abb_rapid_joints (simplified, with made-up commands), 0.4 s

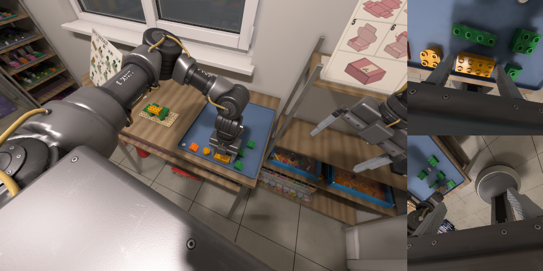R joints 135 22 -130 115 -41 32 -157, 468 -131 286, -5 21 -98, -32 -93 -18, 110. L joints 90 20 -113 109 -68 -7 3, 456 147 28, 0 0 -100, 10 -100 0, 72. Torso joints 711. Camera 115 38 620, 53 31 -79, 51 -86 0
T_ROB_R: MoveAbsJ [134.8,21.7,-129.6,114.7,-40.6,31.9,-156.7], v10, fine, tool0;
T_ROB_R: g_MoveTo 110.0;
T_ROB_L: MoveAbsJ [89.9,19.8,-113.1,108.5,-67.9,-7.3,2.8], v10, fine, tool0;
T_ROB_L: g_MoveTo 72.4;
Set_torso [711.3];

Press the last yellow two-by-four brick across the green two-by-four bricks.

T_ROB_L: MoveAbsJ [89.4,19.8,-113.3,108.2,-67.6,-7.8,2.5], v20, fine, tool0;
T_ROB_L: g_MoveTo 32.4;
